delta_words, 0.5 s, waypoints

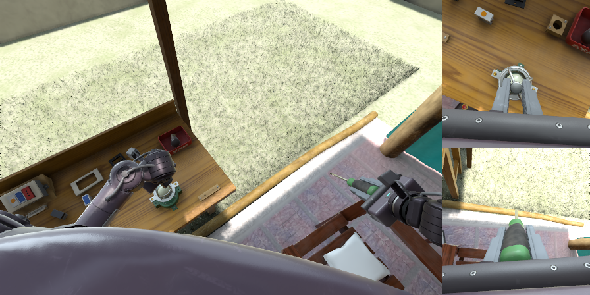R 378 528 212, -6 77 64, 68 -44 59, 29. L -221 652 285, -32 92 23, 57 0 82, 16. Base. Head 11 57. Camera 840, 0 84 54, 100 0 0

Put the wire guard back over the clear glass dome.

R right 0 close 29 L down 26 tipaway 0 close 16 B500500500
